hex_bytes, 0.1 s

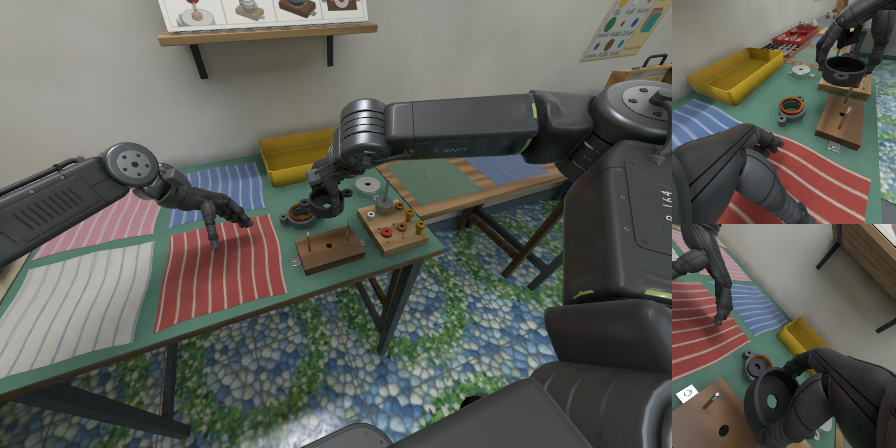R -19 331 403, 0 100 1, -49 -1 87, 67, tips 13 -1 104, 20 79 105, 5 80 105, -9 36 47, -19 35 43. L -213 383 354, 39 83 -41, -35 -28 -90, 81, tips 13 10 103, 18 -89 104, 3 -90 105, -11 -90 102, -24 -88 86. Base. Head -20 45. Camera 467, 0 71 71, 100 0 0

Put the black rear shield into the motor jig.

8247C388F800800800577800800800800800800800800800800800800800800800800800800800800800000800800800800800800800800800800800800800800800800800800800800
